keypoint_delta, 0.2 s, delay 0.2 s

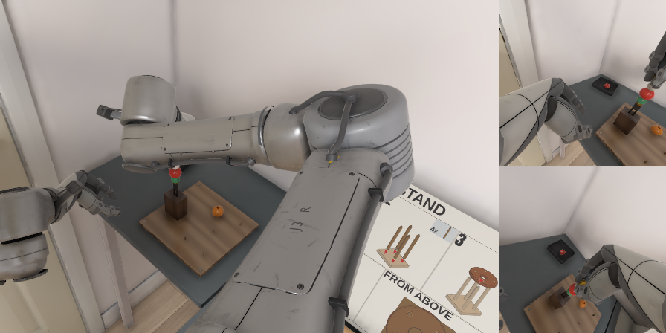R -106 555 623, 0 100 -1, 29 1 96, 7, tips 17 40 134, 25 60 135, 8 67 136, -11 47 60. L -229 648 573, 61 74 27, 41 0 -91, 15, tips 15 -29 134, 16 -73 136, 7 -47 80, -11 -43 71. Base. Camera 737, 7 67 74, 99 -10 0

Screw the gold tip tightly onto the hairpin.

R499501500491500519511500485t499506498i500501500m499491497r500499500 L500500500502500496499500504t500500500i500500500m500500500r500500500 B500500500
